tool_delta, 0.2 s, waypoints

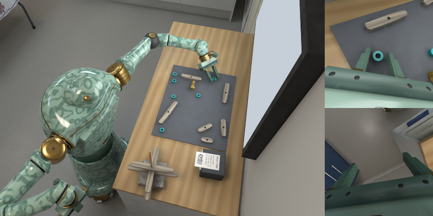R -360 1118 242, 0 100 0, 57 0 82, 110. L 300 1216 1012, 43 66 -62, -83 0 -56, 40. Base. Camera 1239, -1 84 55, 100 1 0

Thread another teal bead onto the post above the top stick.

R500500500 L501500500500500500460 B500500500
